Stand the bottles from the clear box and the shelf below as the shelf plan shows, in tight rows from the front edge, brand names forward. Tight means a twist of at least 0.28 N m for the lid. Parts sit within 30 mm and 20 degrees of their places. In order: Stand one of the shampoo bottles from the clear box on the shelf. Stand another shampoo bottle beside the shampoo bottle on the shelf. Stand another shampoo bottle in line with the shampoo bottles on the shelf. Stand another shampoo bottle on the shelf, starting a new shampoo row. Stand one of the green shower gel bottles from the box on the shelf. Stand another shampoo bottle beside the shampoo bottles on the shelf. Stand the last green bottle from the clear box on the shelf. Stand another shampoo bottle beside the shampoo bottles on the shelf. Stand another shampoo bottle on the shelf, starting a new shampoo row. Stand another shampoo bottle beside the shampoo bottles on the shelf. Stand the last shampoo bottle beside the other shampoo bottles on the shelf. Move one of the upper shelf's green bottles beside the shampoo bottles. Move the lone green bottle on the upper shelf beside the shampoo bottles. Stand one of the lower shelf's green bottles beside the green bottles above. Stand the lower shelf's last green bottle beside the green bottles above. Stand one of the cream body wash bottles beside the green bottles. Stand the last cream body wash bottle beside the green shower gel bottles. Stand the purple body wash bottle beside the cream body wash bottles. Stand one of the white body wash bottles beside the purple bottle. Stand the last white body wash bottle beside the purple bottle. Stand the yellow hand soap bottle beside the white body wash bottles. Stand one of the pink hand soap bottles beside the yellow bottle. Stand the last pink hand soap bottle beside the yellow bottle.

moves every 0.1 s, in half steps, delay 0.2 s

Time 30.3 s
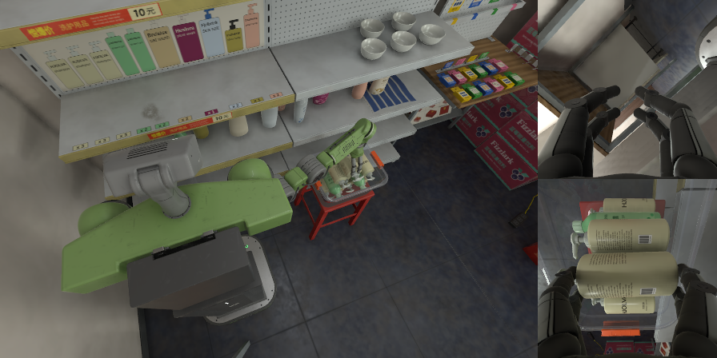C562 R605779424500600501466500594126t518425646i518576645m482576646r482425646e544723377 L399851263520519404565571527020t518518646i518482647m482482647r482518647e398770293

Rt500498499i500501499m500501499r500499499
Rt500495497i500504498m500504497r500496498
Rr500495497
Rt500498499i500502499m500502499r500497499
hold
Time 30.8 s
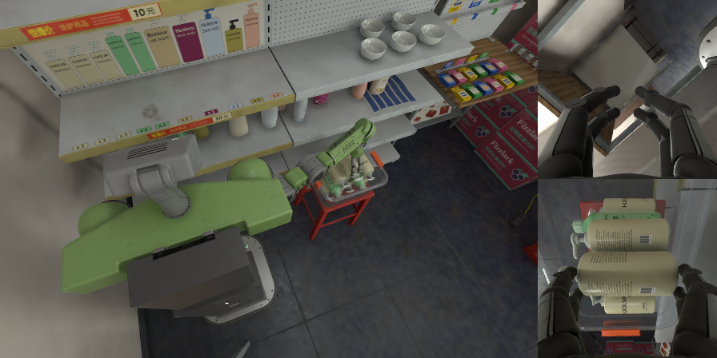C562 R605779424500600500466500594126t518420643i518580644m482579644r482422644e544723377 L399851263520519404565571527020t518518646i518482647m482482647r482518647e398770293

R499494498i500499500
R499480498t500501500r500501500
R499462498
R499446498
R499440498500498500500
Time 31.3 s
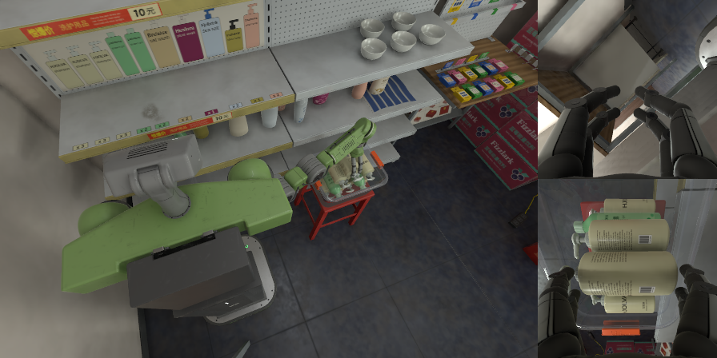C562 R605777424501600500466500594126t518420643i518580643m482580643r482420643e544721377 L399851263520519404565571527020t518518646i518482647m482482647r482518647e398770293

R499446498502492501500
R499458496502484501500
R500474492502468499500
R502484488505452497500
R503492484507442498500
